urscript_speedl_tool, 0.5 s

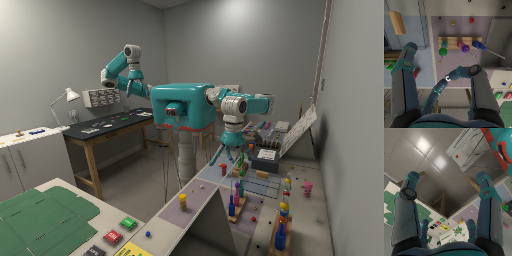R -301 99 1012, 0 100 0, 85 0 -53, 126, tips 0 -73 123, 72 0 123, 0 72 123, -72 0 123. L 138 331 620, -1 100 0, 25 0 -97, 9, tips 0 11 111, 75 0 122, 0 -11 111, -85 0 118. Base. Camera 496, -1 29 96, 100 5 0

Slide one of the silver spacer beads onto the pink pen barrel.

speedl(in_tool([0.000, 0.000, 0.000, 0.00, 0.00, 0.00]), a=5) # right
rq_move(0) # right
set_thumb([0.000, 0.000, 0.000]) # right
set_index([0.000, 0.000, 0.000]) # right
set_middle([0.000, 0.000, 0.000]) # right
set_ring([0.000, 0.000, 0.000]) # right
speedl(in_tool([-0.010, 0.102, -0.027, -0.01, -0.01, 0.00]), a=5) # left
rq_move(255) # left
set_thumb([0.000, 0.000, 0.000]) # left
set_index([0.000, 0.000, 0.000]) # left
set_middle([0.000, 0.000, 0.000]) # left
set_ring([0.000, 0.000, 0.000]) # left
set_base([0.000, 0.000, 0.000])
